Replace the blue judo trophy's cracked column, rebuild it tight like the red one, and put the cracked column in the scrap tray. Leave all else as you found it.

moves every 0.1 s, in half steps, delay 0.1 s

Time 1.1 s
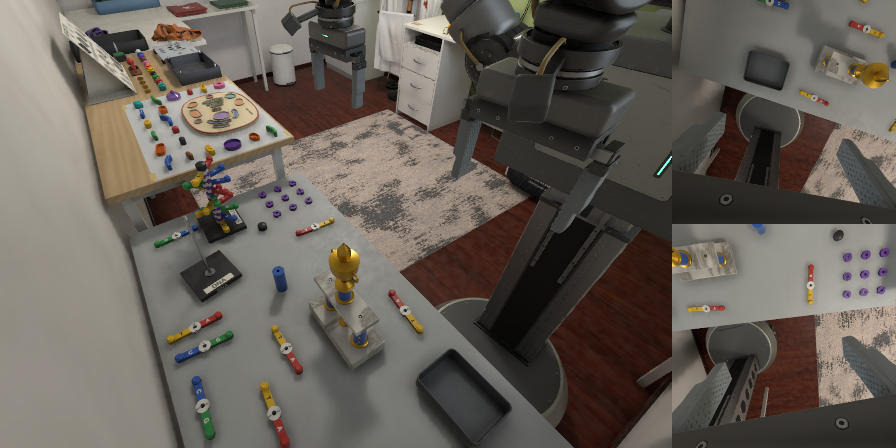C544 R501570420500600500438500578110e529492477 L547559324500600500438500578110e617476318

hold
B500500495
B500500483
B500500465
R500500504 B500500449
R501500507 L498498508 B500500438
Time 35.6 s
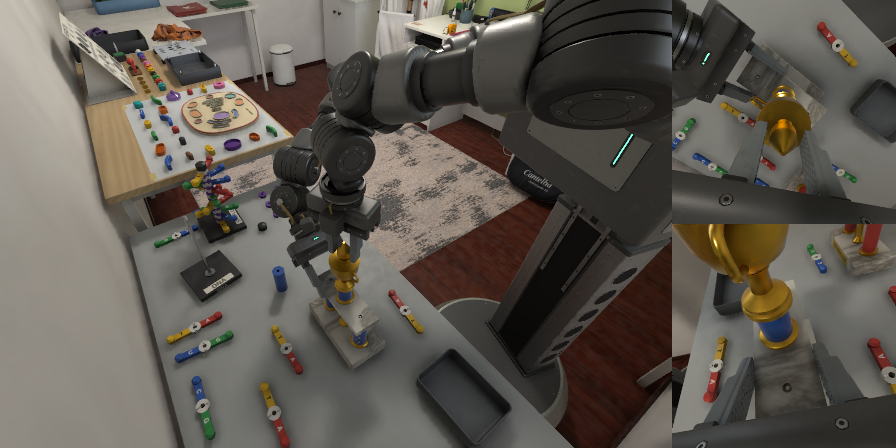C544 R498648357545557431416500446056e509578449 L502613352500600500578500437034e553519320

L500500500500618500500e500500500
L500500500500620500500e500500498
L500500500500620500500e500500498
L500500500500620500500e502498500
L500500500500618500500e502498500
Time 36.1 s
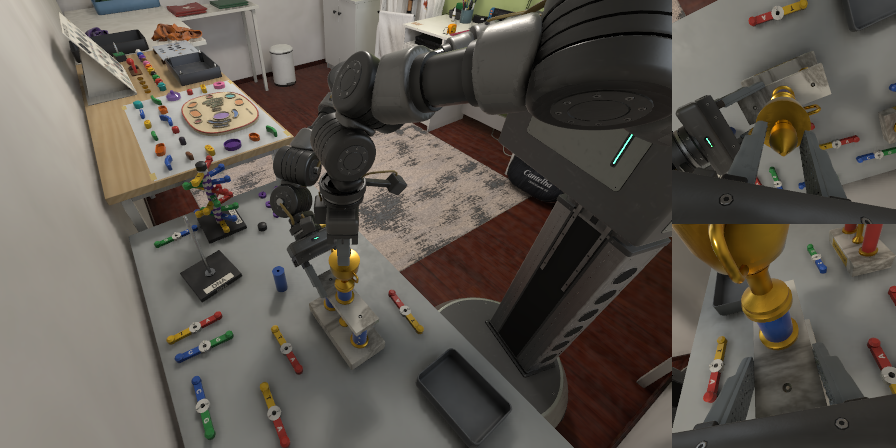C544 R498648357545557431416500446056e509578449 L502613352500600500486500401034e552520320

L500498500500618500500e500498500
L500498500500618500500e500500498
L500500500500618500500e500500500
L502500500500618498500e502498500
L500500500500620500500e500498500
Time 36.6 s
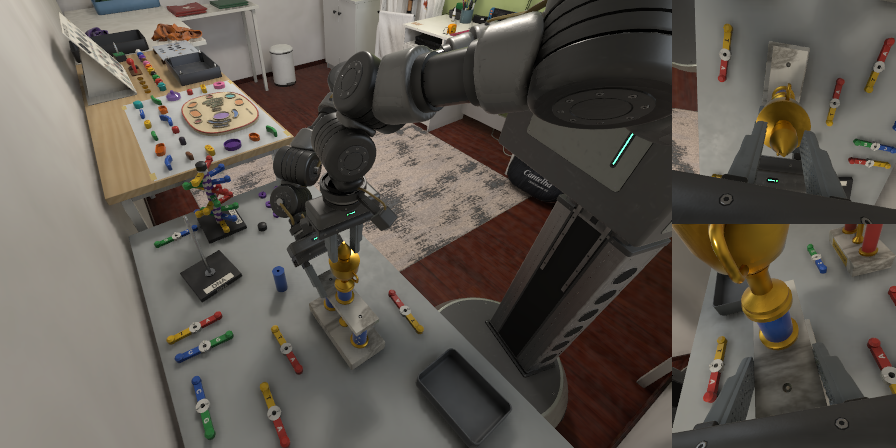C544 R498648357545557431416500446056e509579449 L502613352500600500408500461034e553519320

L500500500500620500500e500500500
L500500500500610500500
L500500498500572500500e501496504
L500500500500530500500
hold
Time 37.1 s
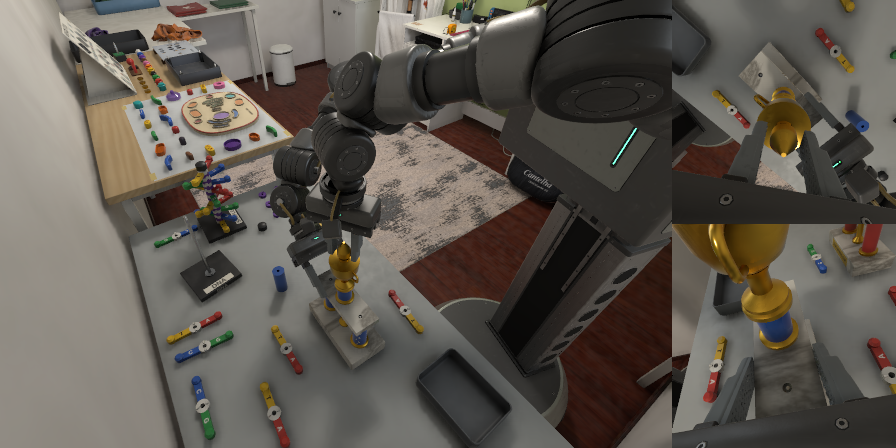C544 R498648357545557431416500446056e509578449 L502613352500600500410500543034e553518321

hold
hold
L502500500500500500476
hold
hold
hold
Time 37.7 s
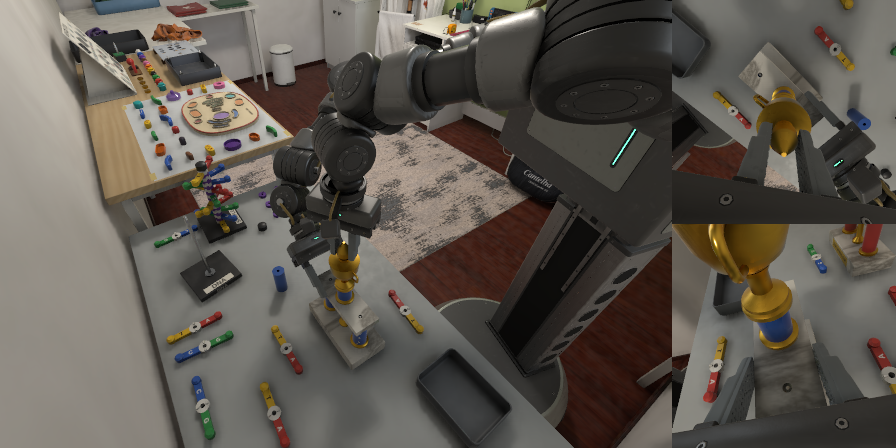C544 R498648357545557431416500446056e509578449 L502613352500600500410500544024e553518320

L500498500500474500500
L500498500500430500500
L500498500500396500500
L500498500500382500500
L500498500500382500500
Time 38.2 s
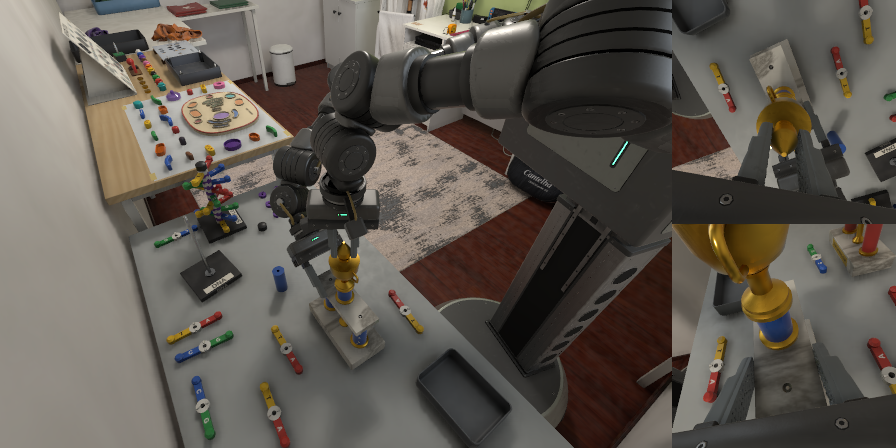C544 R498648357545557431416500446056e509578449 L502613352500600500400500494024e552521319

L500498500500380500500
L500498500500380500500
L500498500500380500500e497514490
L500498500500382500500e500500498
L500498500500382500500e500500498
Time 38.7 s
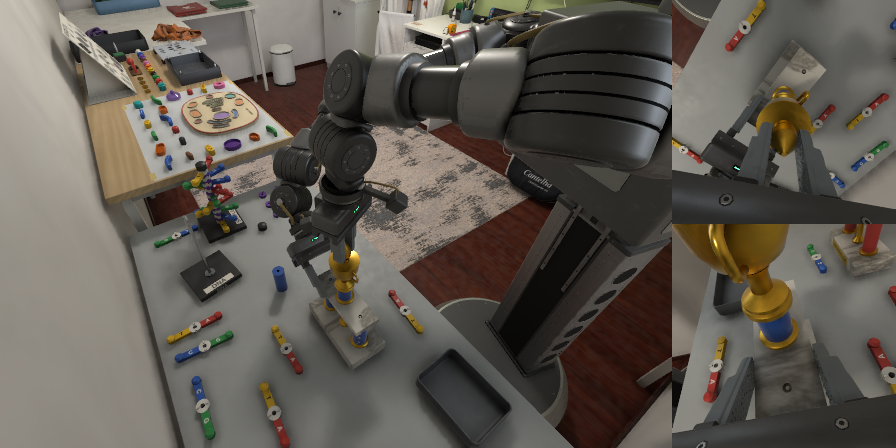C544 R498648357545557431416500446056e509578449 L502613352500600500455500411024e550527316

L500498500500380500500e500500498
L500498500500380500500e502496500
L500498500500382500500
L500498500500382500500e500500498
L500498500500380500500e502494500
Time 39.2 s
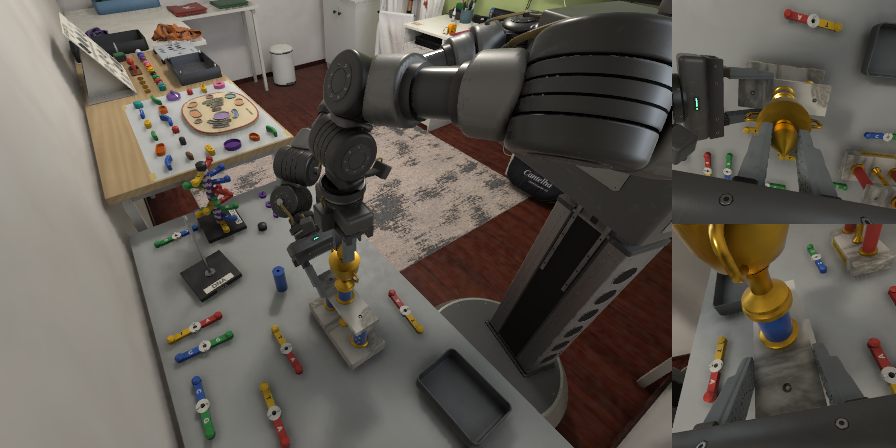C544 R498648357545557431416500446056e509578449 L502613352500600500555500416024e550528316

L500498500500382500500e502494502
L500498500500380500500e500500500
L500498500500380500500e500500500
L500498500500380500500e502496498
L500496500500380500500e500498500
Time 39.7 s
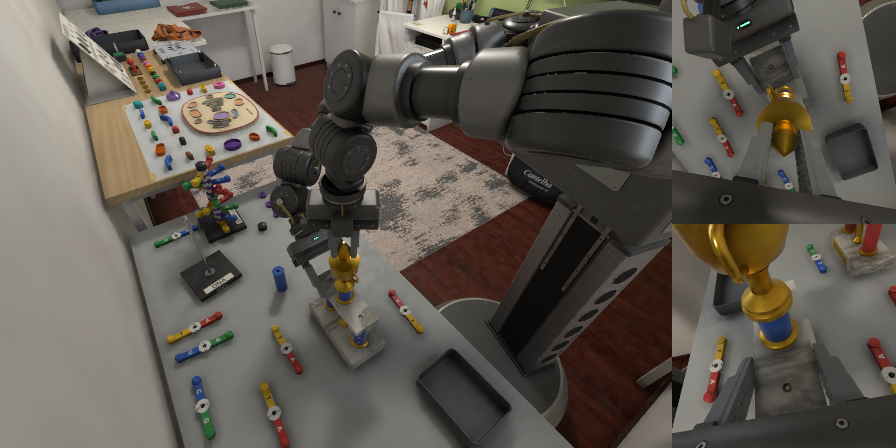C544 R498648357545557431416500446056e509578449 L502613352500600500600500505024e550527316

L500494500500380500500e500498502
L500494500500380500500e502494502
R502500500 L500492500500382500500e502494502
L502496500500380500500e499496504
L500496500500380500500
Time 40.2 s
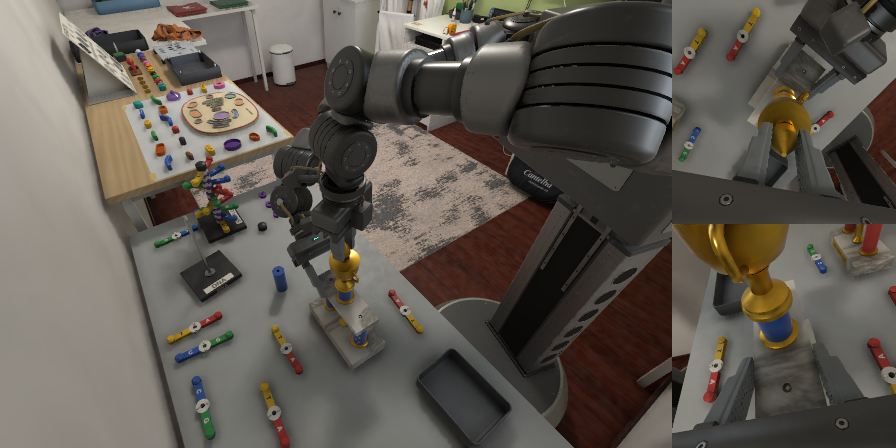C544 R498648357545557431416500446056e509578449 L502612352500600500546500589024e550526316

L500496498500380500500e497512496
L500496498500404500500
L502498500500450500500
L502500500
hold
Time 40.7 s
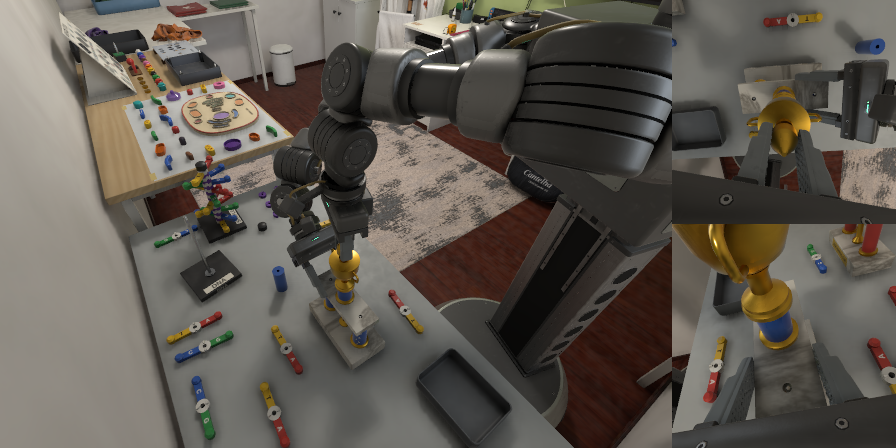C544 R498648357545557431416500446056e509578449 L502611352500600500473500596024e550528315

hold
L500492500
R500498500 L500482500
R500492500 L500468500e507474507
R500482500 L500464500e511464509
R500474500 L503468496500502500500
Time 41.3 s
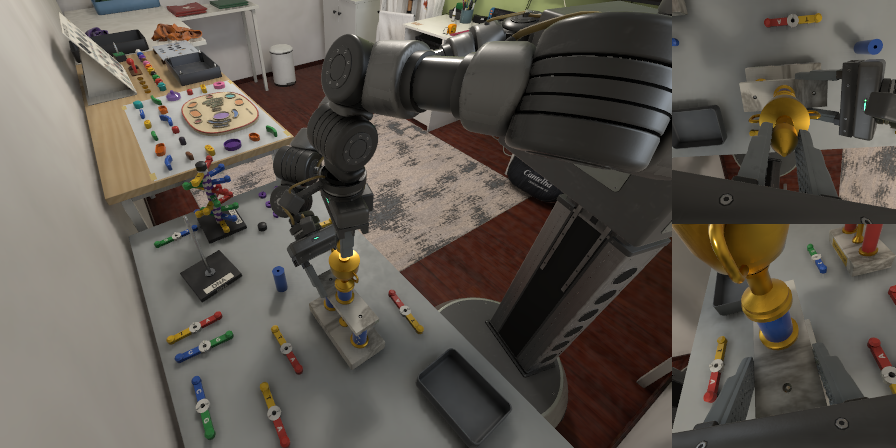C544 R498648357545557431416500446056e509578449 L502608352500600500473500596024e550526315

R502474500 L503478492500504500500
R502482500498506500500 L500492484500508500500
R502490500498512500500 L499506476500510500500
R504496503498520498500 L498520467500514500500
R505496505498526498500 L499530462500518500500
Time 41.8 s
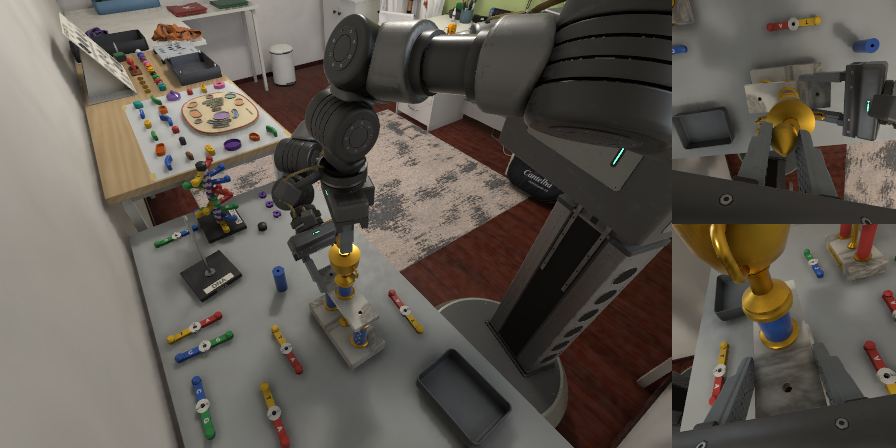C544 R499644357541558430414500449056e509577453 L502604349500600500478500598024e552522314

R508498503498532500500e512524562 L498540451500522500500
R508496503498536500500e514522562 L499544445500524500500
R510496503498538500500e515524556 L498548441500526500500
R510496503498538500500e516524550 L498548441500528500500
R510496501498538500500 L498548441500528500500
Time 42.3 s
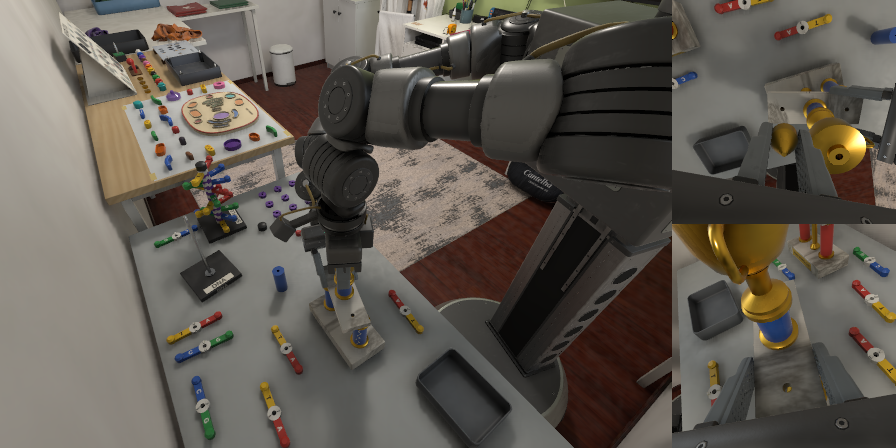C544 R500644358520558421403500476056e512582468 L501614337500600500497500600024e552527305

R510498501498538500500 L498548441500526500500
R510496499498536500500 L497548443500526502500
R510498499498536500500 L499548443500526502500
R510498499498536500500 L499552445500528500500e501522478
R510498499498536500500 L497554449500528500500e499532480
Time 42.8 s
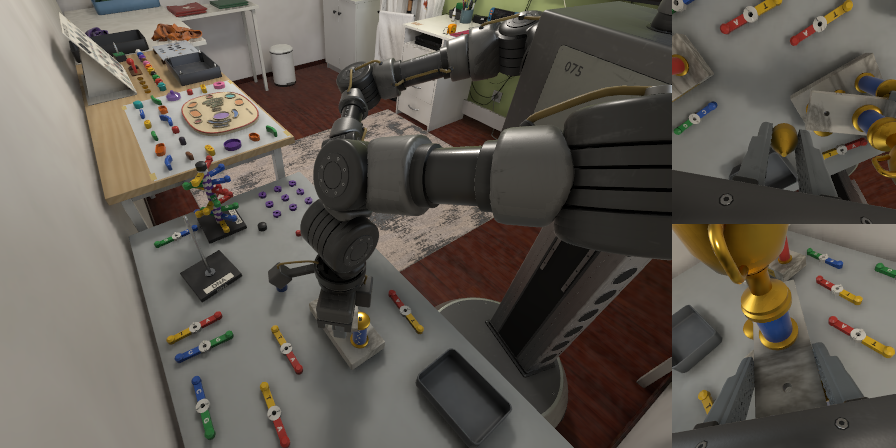C544 R502644358493558419400500509056e516588475 L500627322500600500521500598024e553533296

R508498499498536500500 L498560457500528500500e497550477
R508498497498536500500 L499564462500528502500e497556477
R509498495500538500500 L500568470500530502500e495554489
R509498495500538500500 L499570478498530502500e495556493
R508498497498538502500 L499574490500528500500e494560503
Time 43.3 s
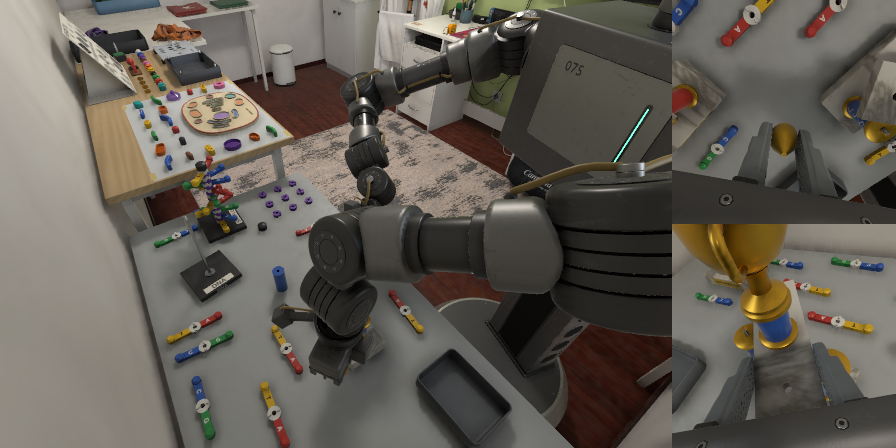C544 R504644358467558425409501541056e518595474 L500642311500600500545500589024e552544292

R508496497498536502500 L500574498500526500500e495562507
R508498497500534500500 L502574500500524500500e495564507
R505496495500530500500 L500566500500522502500
R504504497500524502500 L502562500500516502500
R502508498498516502500 L500556502500510502500
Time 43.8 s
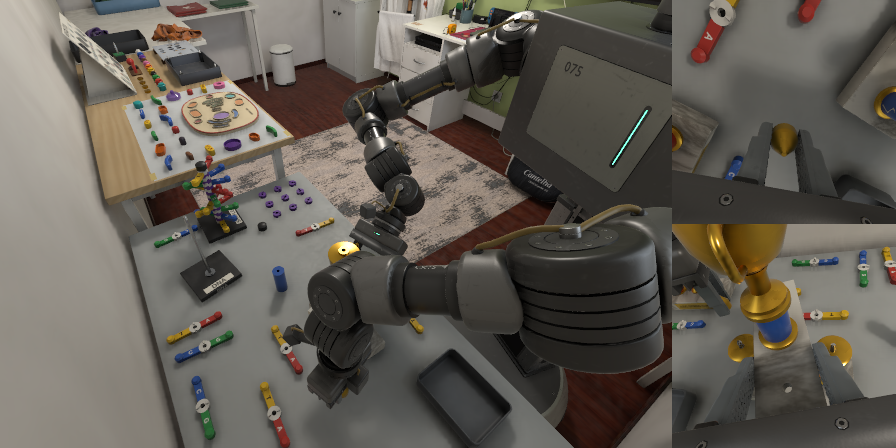C544 R506644357445558439426501567056e520603465 L500661310500600500564500577024e551560293

R504514501498508500500e500504486 L500552502e502550516
R500516500e495494489 L500546500500502500500e502548514
R500514500500500502500 L502536500
R500510500 L502524500
R500504500
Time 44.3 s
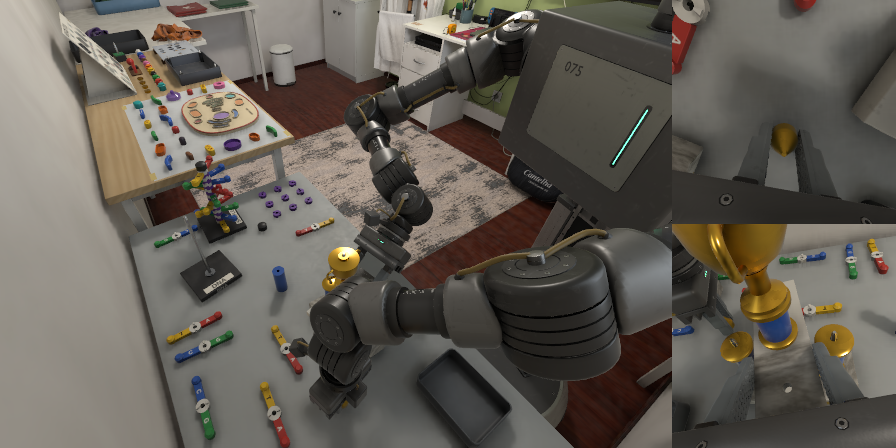C544 R506648356441557444432501573056e520604462 L500674310500600500568500574024e551571296

L500502500
hold
hold
hold
R500500500500502500511 L502510500
L502518500
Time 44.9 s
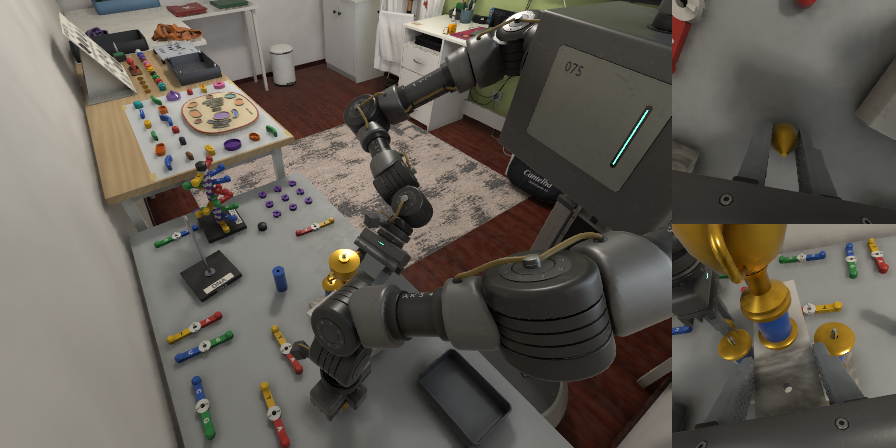C544 R506649356440557444431500573056e520604462 L500675310500600500568500574024e551572297

L502520500
L500512500498500500518
hold
L500502500500500500500
hold
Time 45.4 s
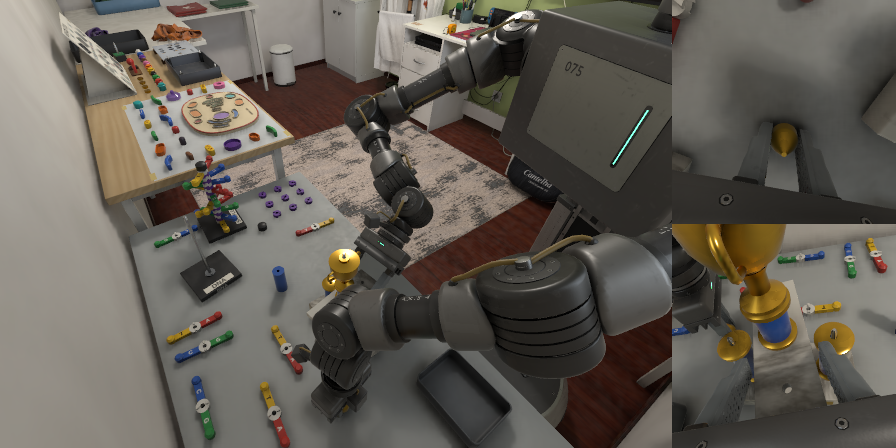C544 R506649356440557444432500573067e520604461 L500679310500600499568500574024e551575299

hold
hold
hold
hold
R502498502 L502496500
R511488509 L500486500
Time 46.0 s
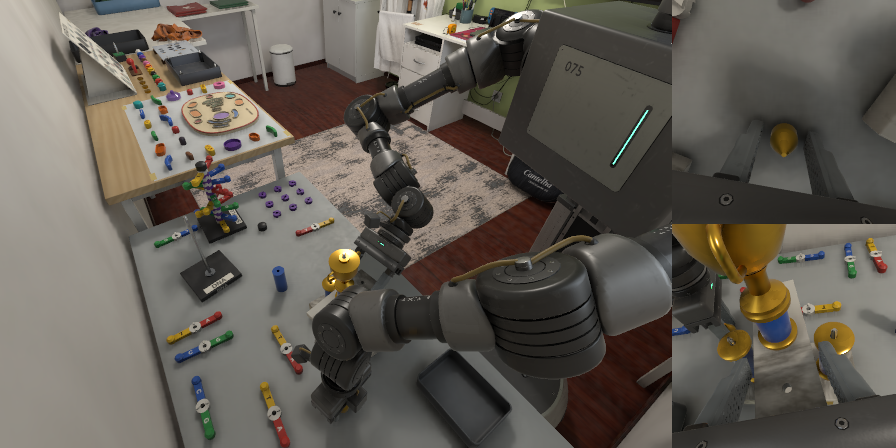C544 R506649356440557444432500573067e520604461 L500679310500600500568500574042e551575298

R521478521 L500472500
R530468532 L500452502
R532460536502496500500e505498535 L501436504502500502505
R512460530502492500500e511506536 L504434513503500504500
R487468524504490499500e507504527 L510440519507500507500
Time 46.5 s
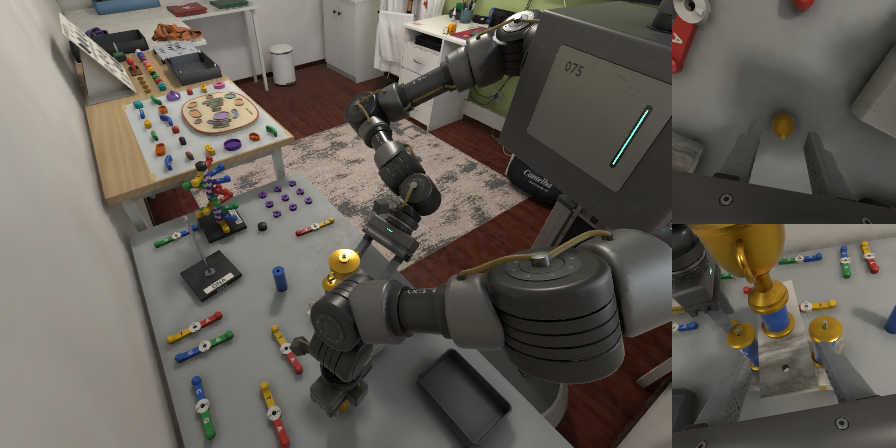C544 R512643362441558444431500573067e521604467 L500670310499600500568500574042e551568294

R460472525506486497500 L514442532511500509507
R434464530508480497500 L516436546516500516500
R415464535511474495500 L522436561519500521506
R406472536513468494500 L527442572521500523500e530474439
R406492536513466494500 L529454574521500521500
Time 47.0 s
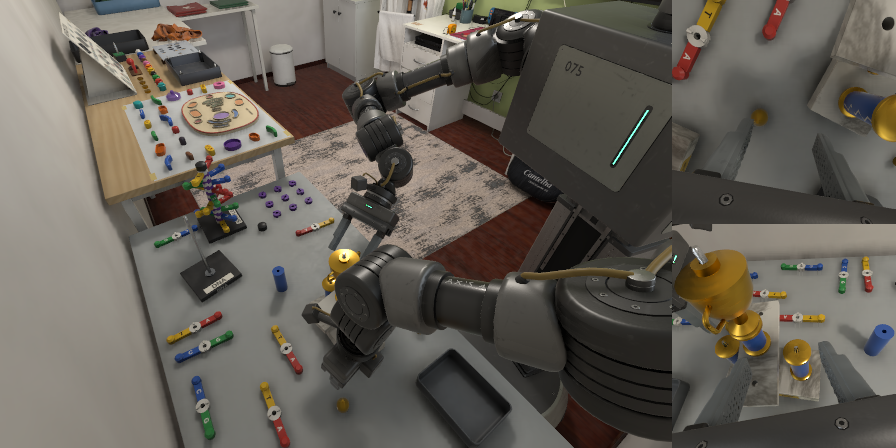C544 R500634369451562439421498562067e519595476 L503655319488599510567501574060e557558280

R411522535513464494500 L529472572520502519500
R419554532513464494503 L526494564518502516500
R430578527511466493500 L520510551515500512500
R438594524511468493500 L511524536509500507497
R443600523511470495500 L507540521505500505500
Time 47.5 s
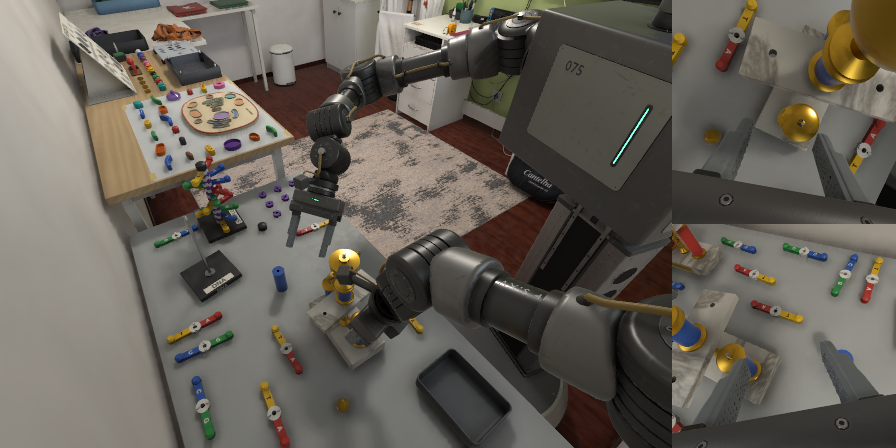C544 R479642378474571435406497535070e518588481 L510649336472593525568500574060e562560272

R442598525511470495500 L503552510
R444596525511472495500 L499556504e496538512
R451582522508476497500 L498552500500500500494e496532512
R467572520508482497500 L498544502e496528512
R490574513509488491500 L496534499
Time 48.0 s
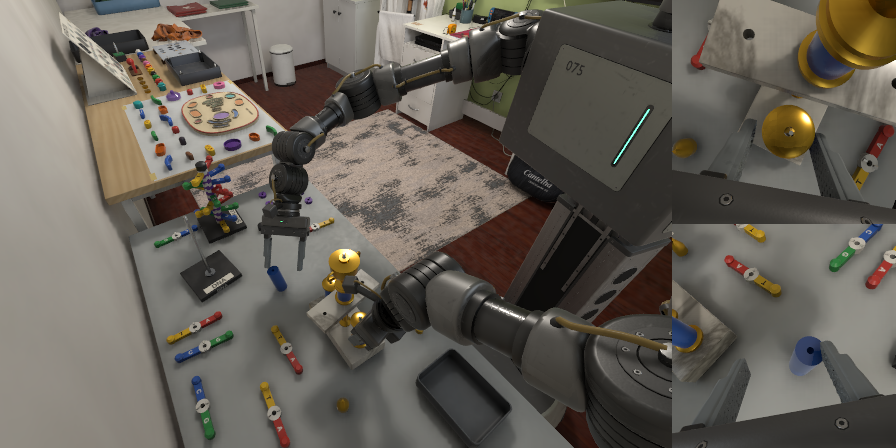C544 R463661383491576435401497510071e514589466 L511660340470591527568500573054e561569274

R484524500
hold
R504494503502500500500
hold
hold
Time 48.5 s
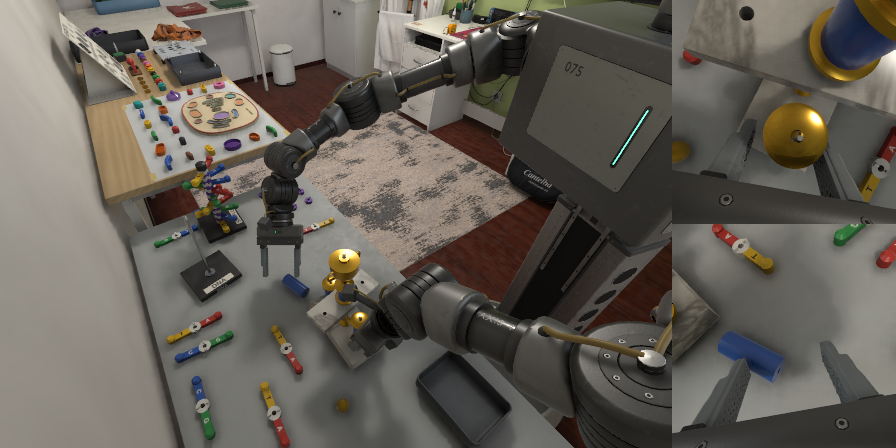C544 R462671385497579438400500504070e513591457 L511665339470591528568500574054e561571275

hold
hold
hold
hold
L500500500
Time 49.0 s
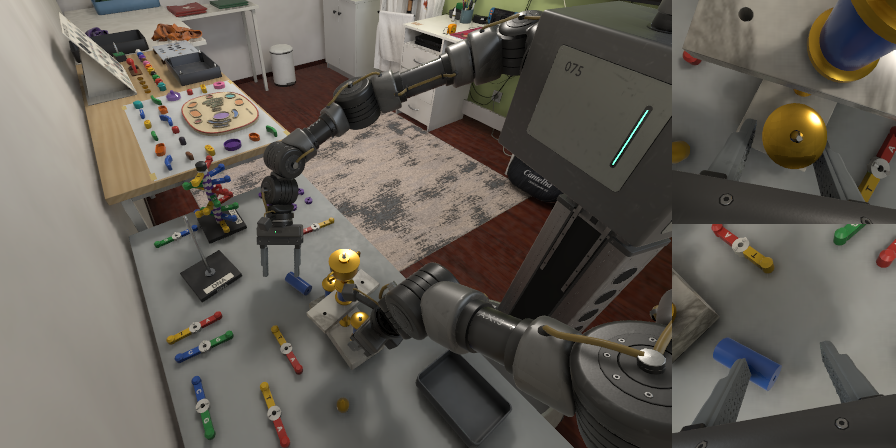C544 R462671385498579439400500504070e513590457 L510665339470591527568500574054e561571275

R499494504
R500482514
R502464529
R503450539
R505454539500508500500e503476567
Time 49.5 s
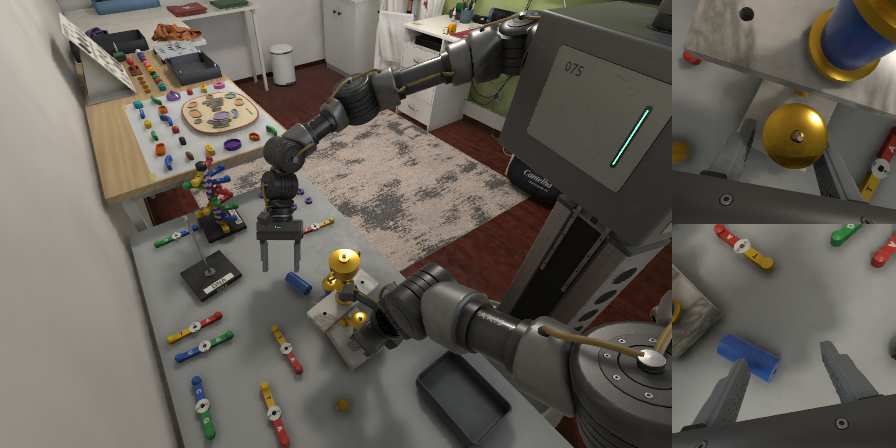C544 R462667387497579439400500504070e513589461 L510665339470591528568500574054e561571275

R509472525500520500500e511494566
R515490512498530500500e518512561
R516502502498536500500
R516508500500540500500
R516510500500540500500
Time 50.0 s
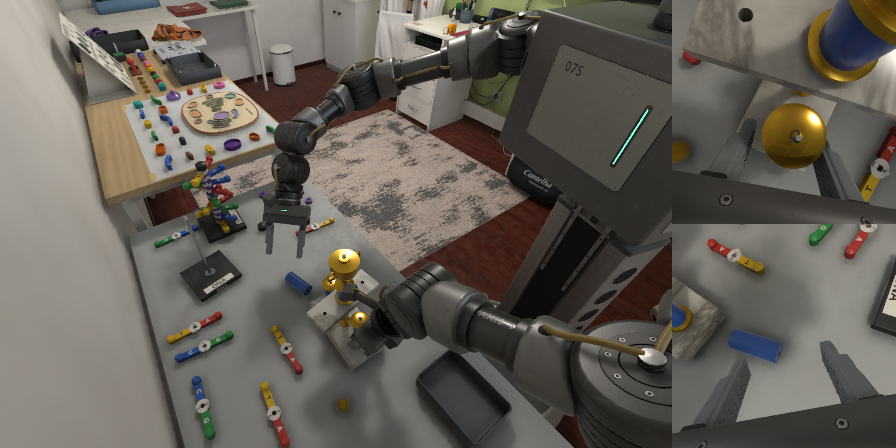C544 R464661393486579440403500523070e516588477 L510665339470591528568500574054e561571275

R514508502500540500500
R516508502500540500500
R516508502500540500500
R518510502500538500500
R516510500500538500500
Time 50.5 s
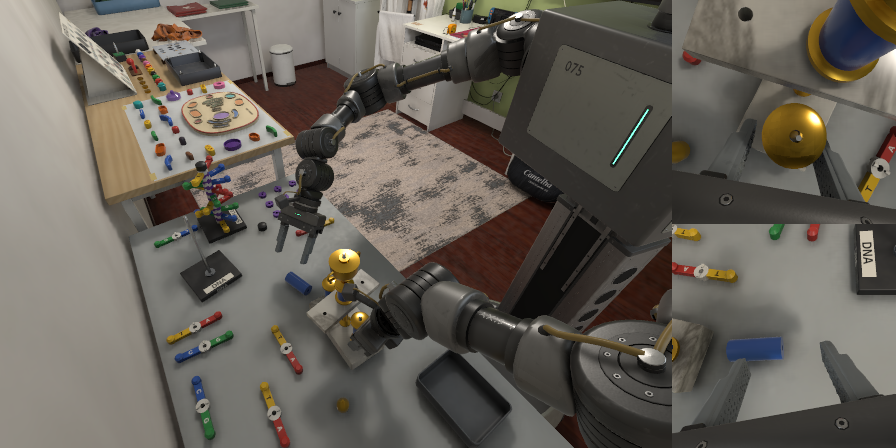C544 R468663394466579449417500555070e521595483 L510665339470591528568500574054e561571275

R516508500500540500500
R518508502500540500500
R518508504500540502500e506518489
R518510504500540502500
R518508502500540500500
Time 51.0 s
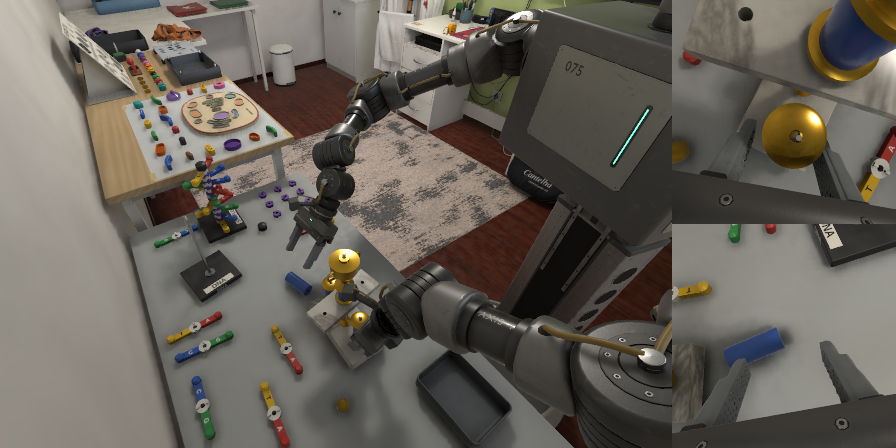C544 R472666394450579464441500581070e523600481 L510665339470591527568500574054e561571275

R518510502500538500500
R516508504500534500500
R512506504500526500500
hold
R502500500
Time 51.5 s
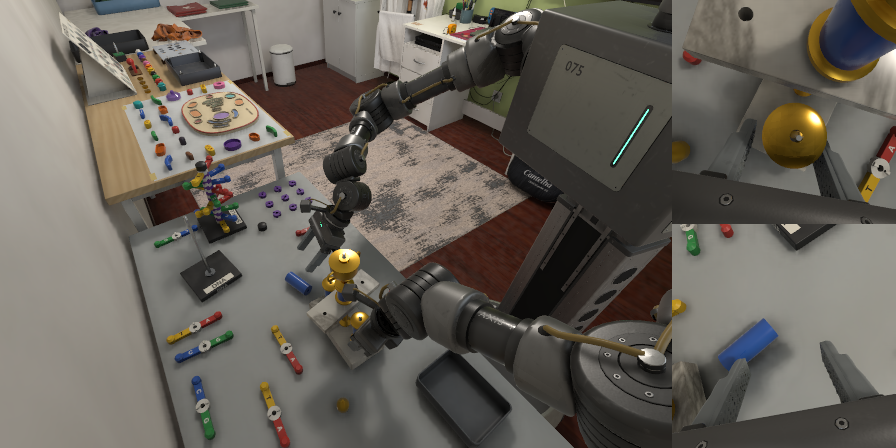C544 R476668395442579480468500595070e525606475 L510665339470591527568500574054e561571275

hold
hold
L498506502500500500494
L496514503500500500491
L495516505
